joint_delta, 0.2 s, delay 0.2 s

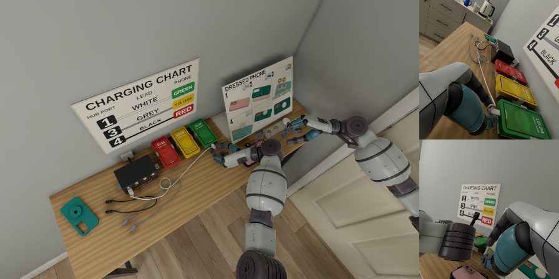R joints 13 44 7 100 107 -53 -37, 629 -355 170, 25 66 -71, 74 34 58, 9, tips 22 37 154, 23 79 155, 8 54 92. L joints 52 -13 -55 57 -35 -101 172, 797 -121 46, 86 11 -50, 21 -97 14, 6, tips 22 -39 153, 23 -77 155, 9 -54 90. Torso joints 549. Base. Camera 481 244 926, 36 -36 -86, -58 -81 9

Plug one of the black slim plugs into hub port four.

R500500500500500500500499t500501500i500499500m500500500 L498538453588539437497498t500499500i500501500m500500503 B500500500
